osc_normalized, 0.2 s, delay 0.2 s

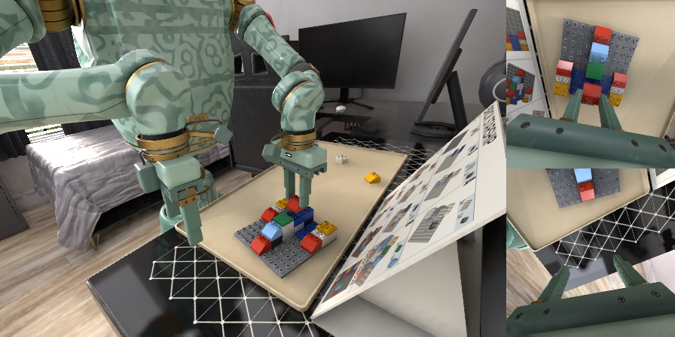R 401 -199 136, -1 0 -100, 99 -10 -1, 80. L 447 38 89, -1 0 -100, -99 11 1, 30. Base. Camera 730 -321 372, -69 59 -42, 67 74 -7

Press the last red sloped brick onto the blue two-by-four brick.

[0.000, 0.000, 0.000, 0.000, 0.000, 0.000, -0.46, 0.000, 0.000, 0.000, 0.000, 0.000, 0.000, 0.99, 0.000, 0.000, 0.000]
